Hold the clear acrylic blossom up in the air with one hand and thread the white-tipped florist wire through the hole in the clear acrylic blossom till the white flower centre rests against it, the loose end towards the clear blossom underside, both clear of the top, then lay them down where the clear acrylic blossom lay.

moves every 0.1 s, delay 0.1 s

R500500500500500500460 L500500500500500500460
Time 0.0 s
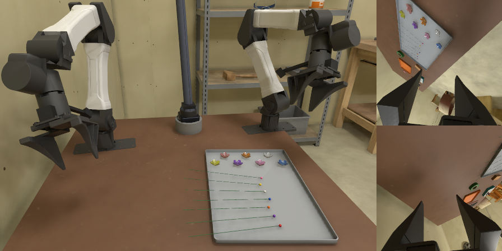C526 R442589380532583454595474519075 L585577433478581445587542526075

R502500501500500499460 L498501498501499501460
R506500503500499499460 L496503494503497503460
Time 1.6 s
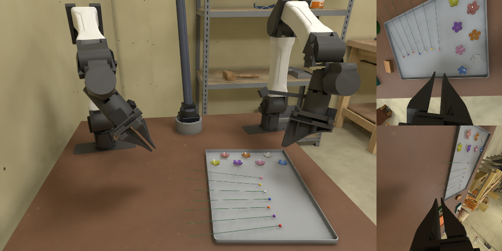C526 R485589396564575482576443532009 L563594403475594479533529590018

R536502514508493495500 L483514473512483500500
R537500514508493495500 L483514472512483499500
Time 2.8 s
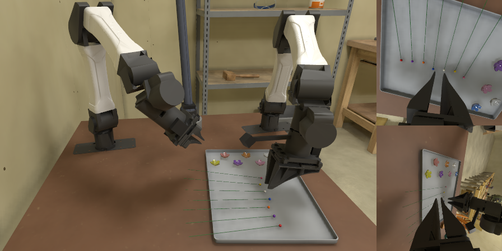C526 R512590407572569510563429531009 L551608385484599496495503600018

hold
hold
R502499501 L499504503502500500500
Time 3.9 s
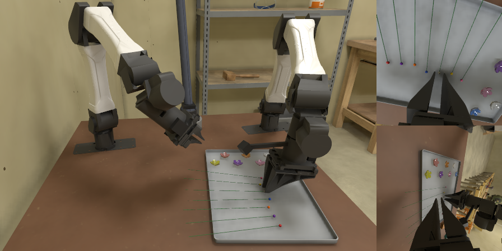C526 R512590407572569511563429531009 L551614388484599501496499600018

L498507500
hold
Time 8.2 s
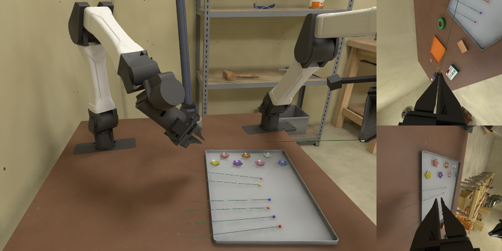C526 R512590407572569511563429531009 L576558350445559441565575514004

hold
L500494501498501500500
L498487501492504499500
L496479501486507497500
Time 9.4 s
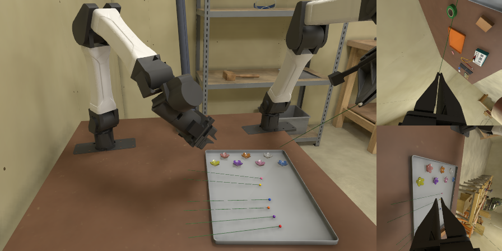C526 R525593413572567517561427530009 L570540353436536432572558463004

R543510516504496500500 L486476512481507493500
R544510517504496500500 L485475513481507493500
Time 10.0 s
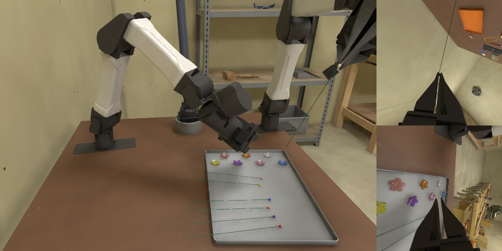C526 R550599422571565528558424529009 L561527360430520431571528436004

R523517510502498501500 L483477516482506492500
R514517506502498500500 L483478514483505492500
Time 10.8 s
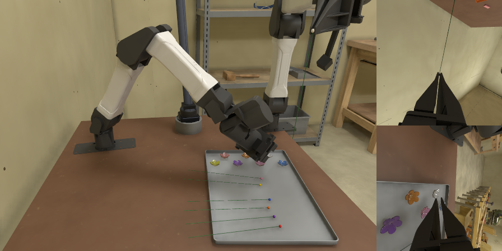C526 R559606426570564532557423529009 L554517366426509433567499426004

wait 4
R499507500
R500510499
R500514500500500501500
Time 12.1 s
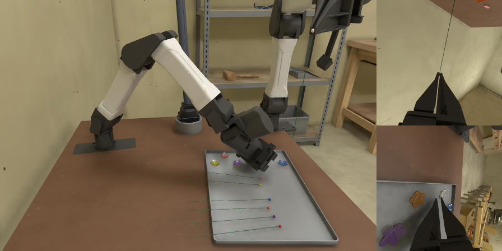C526 R560613425569565532558424528009 L554517366426509433567499426004

R504503503
R503502501
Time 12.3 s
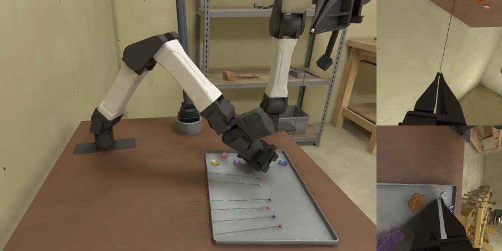C526 R561614426569565532558424528009 L554517366426509433567499426004

hold
hold
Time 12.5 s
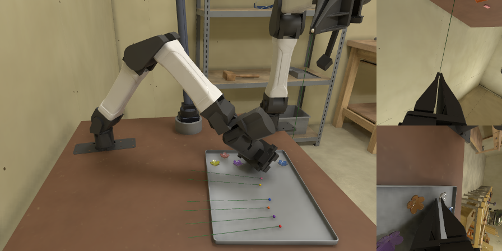C526 R561614426569565532558424528009 L554517366426509433567499426004

hold
R502502500500500500491
hold
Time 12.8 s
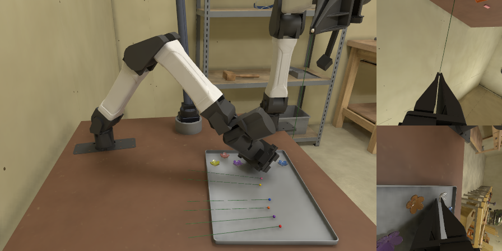C526 R561614426569565532558424528009 L554517366426509433567499426004

hold
hold
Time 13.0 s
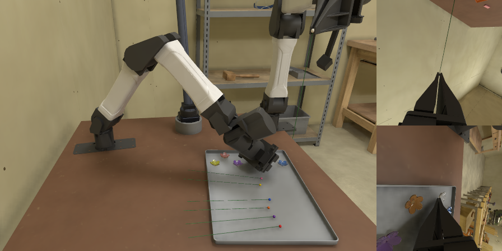C526 R562613426570564532558423528001 L554517366426509433567499426004

hold
hold
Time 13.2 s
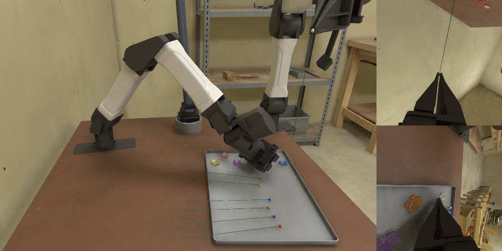C526 R562613426570564532558423528001 L554517366426509433567499426004

R500497501 L503497503499501500500
R500490501500500500500 L509497505
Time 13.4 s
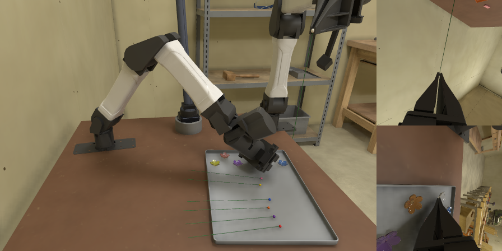C526 R562613426570564532558423528001 L554517366426509433567499426004

R499478497500501500500 L517497510
R499467491500502499500 L524498514499501500500
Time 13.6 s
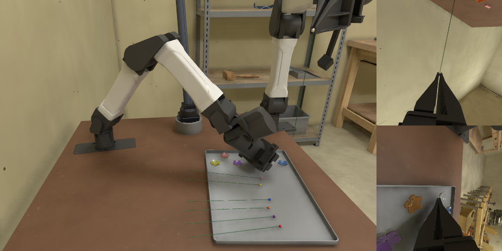C526 R561612426569565532558424527001 L556517367426509434566499425004

R495462477500504497500 L522500519500502500500
R489465463500507496500 L512501523500503500500
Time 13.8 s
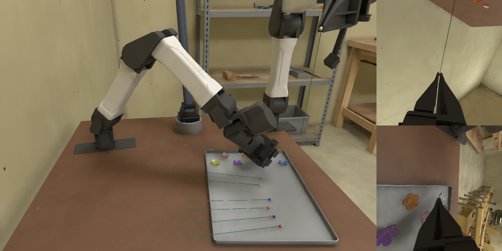C526 R561606424570564531559423527001 L561516370425508434566498425004

R484469454501509497500 L496501525
R483471452502510497500 L483501524500502500500
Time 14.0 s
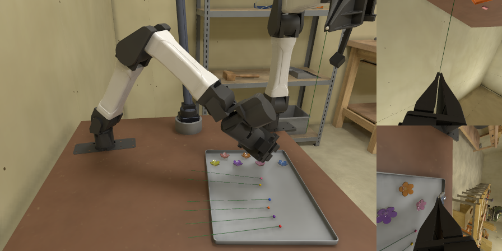C526 R558600416573562528558422523001 L562517375424509435565498424004

R484472453502510497500 L475501519
R483473453501509497500 L470503515500502500500
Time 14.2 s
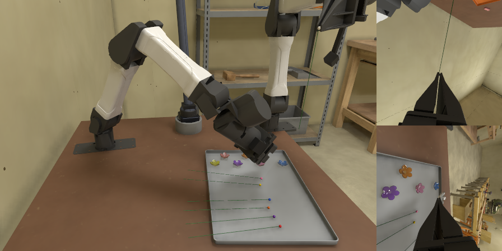C526 R556596408575561524558421519001 L560517378424509436564498423004

R483472453501509497500 L473506511
R484473455501509497500 L481508507
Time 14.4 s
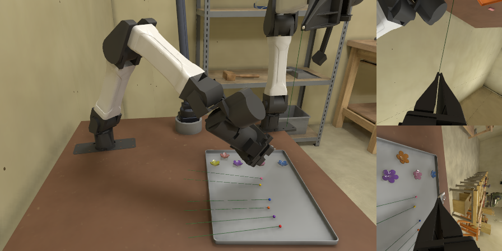C526 R552591399578560520558420514001 L554517381423509437563498422004

R487479464501507497500 L490507504
R491485475500504497500 L495505502
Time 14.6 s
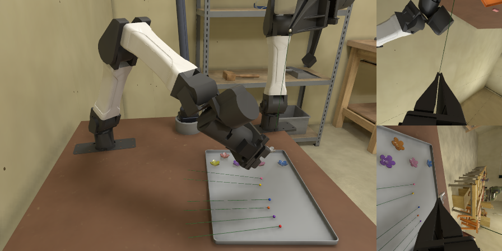C526 R548586388580558514558419509001 L549520383422509438563499422004

R495491485500502498500
L499501500
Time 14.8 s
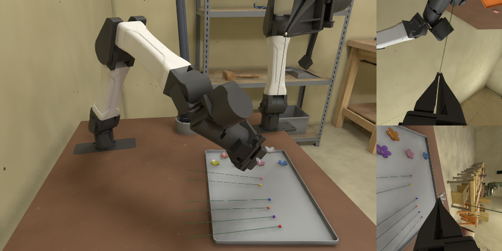C526 R547584385581557513557418508001 L549521383422509437563499422004

R500499498
R500501499 L499499501
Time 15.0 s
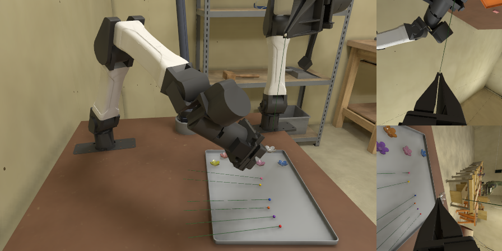C526 R547582383582556512556417508001 L549521383422509438563499422004

hold
hold
L500502501
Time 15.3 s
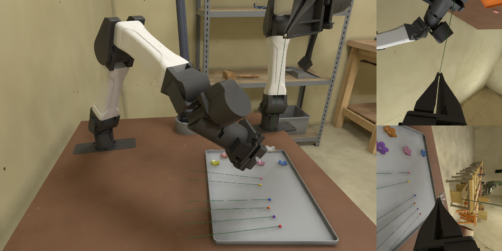C526 R547582383582557512556418508001 L549521383422509438563499422004

L500506500499500500500
L500511500
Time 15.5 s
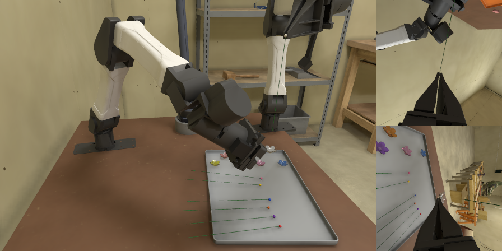C526 R547582383582557512556418508001 L549522383423509437563499422004

L500515500
L501517500
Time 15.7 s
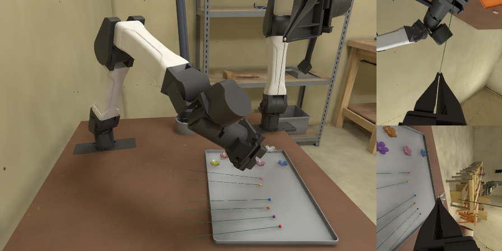C526 R547582383582557512556418508001 L549524383423509437563498422004

L501516500
L501514500499500501500
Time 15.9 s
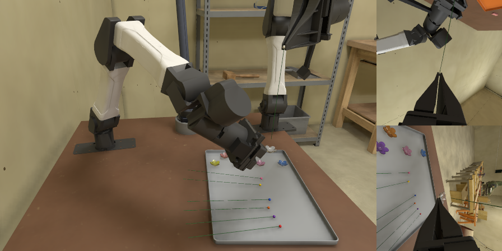C526 R547582383582557512556418508001 L549527382422509437563498422004

L500512500
L500510501
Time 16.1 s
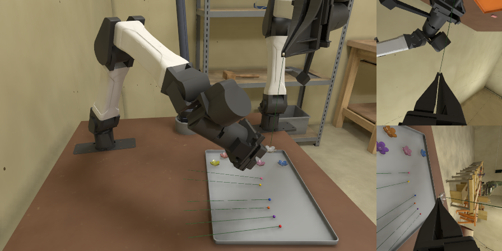C526 R547582383582557512556418508001 L549530382423508437563499422004

L500509501
L499509501
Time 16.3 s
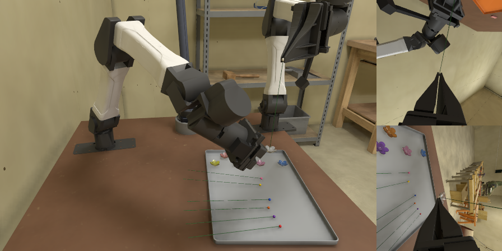C526 R547582383582557512556418508001 L549533382422508437563499422004

L500511501
L500510500
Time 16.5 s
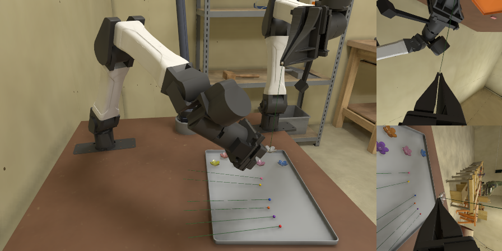C526 R547582383582557512556418508001 L549535382422508437563498422004

L500507500
hold
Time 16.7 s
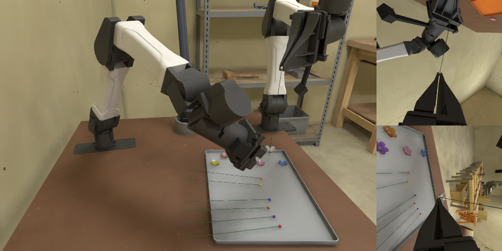C526 R547582383582557512556418508001 L549537382422508437563499422004

hold
L500500501
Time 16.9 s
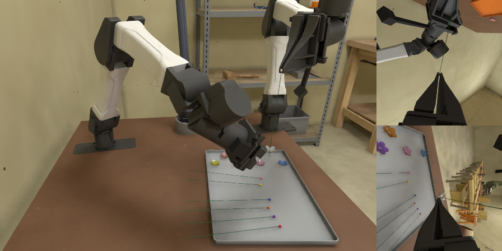C526 R547582383582557512556418508001 L549537382422508437563499422004

hold
R500500500
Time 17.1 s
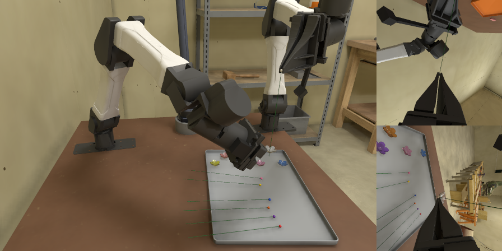C526 R547582383582557512556418508001 L549538382423508437563499422004

R500496500 L499500500
R499490499 L500501500
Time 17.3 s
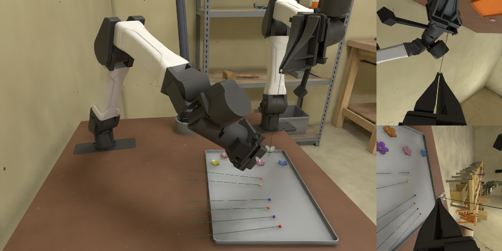C526 R547582383582557512556418508001 L549538382422508437563499422004

R500481500500500500500 L501502501
R500472500 L500503502
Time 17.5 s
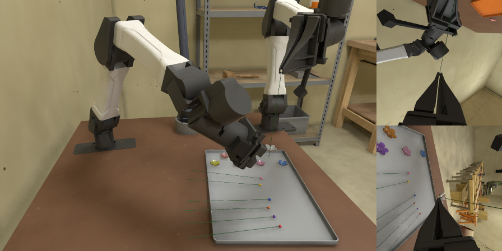C526 R547581383581557512556418508001 L549538382423508437563499422004

R500465500499500500500 L500504501
R500461501 L501504501
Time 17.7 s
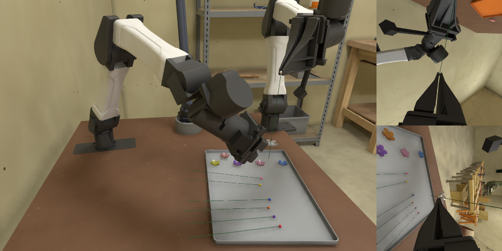C526 R547577383581557512557418507001 L549539382423508437563499422004

R500461501 L501503501
R500463502 L501503502499500500500
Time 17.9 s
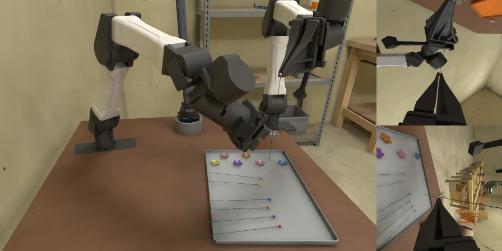C526 R547568383581557512557418508001 L549540382422508437563499422004

R501471501
R501483501499500500500 L501501501
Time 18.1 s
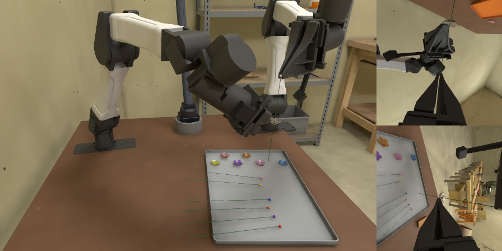C526 R547560384582557512556418508001 L549541383423508437563498422004

R501495501
hold
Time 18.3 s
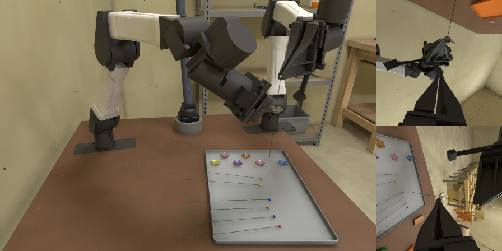C526 R547557383582556511556417509001 L550541383423508437563498422004

hold
hold
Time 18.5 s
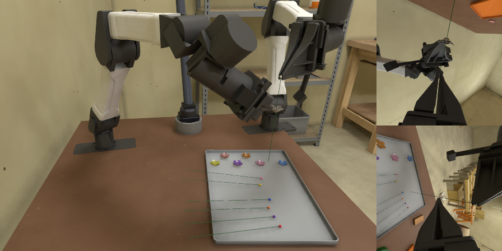C526 R547557384582557511556418509001 L550541383423508437563498422004

L500504501
L500508501
L500514500
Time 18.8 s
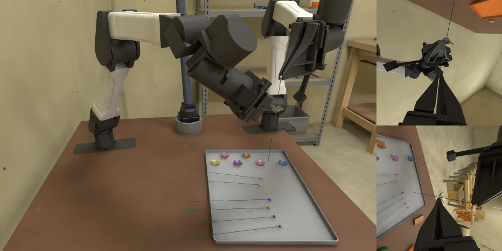C526 R547557384582557511556418509001 L549542383422508437563498422004

L499517500
L500519500
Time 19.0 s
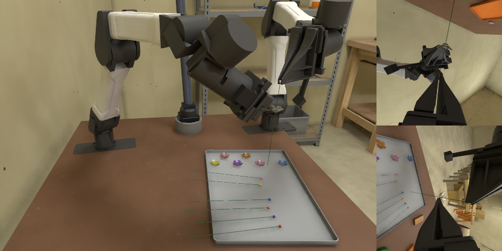C526 R547557384582557511556418509001 L549544383422508437563498422004

L500519500
L499518500
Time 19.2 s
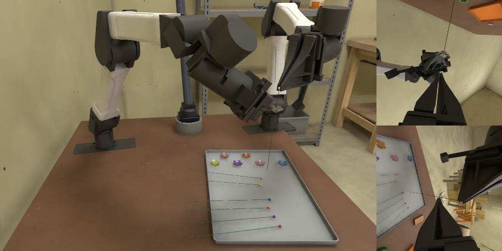C526 R547557384582557511556418509001 L549549383422507437563498422004

L499516500
L499513500
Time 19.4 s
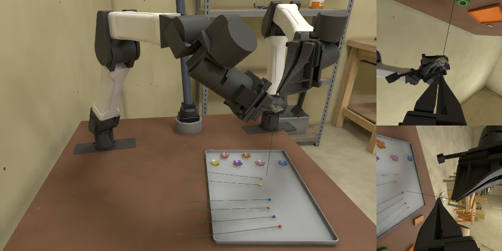C526 R547557384582557511556418509001 L549552383422507437563498422004

L499510499
hold
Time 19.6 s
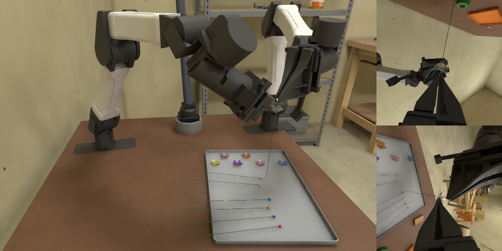C526 R547557384582557511556418509001 L549554383422507437563498422004

L500503500
hold
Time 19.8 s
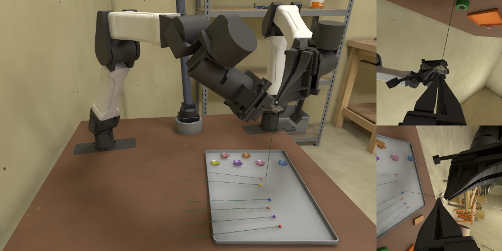C526 R547557384582557511556418509001 L549555383422507437563498422004

hold
hold
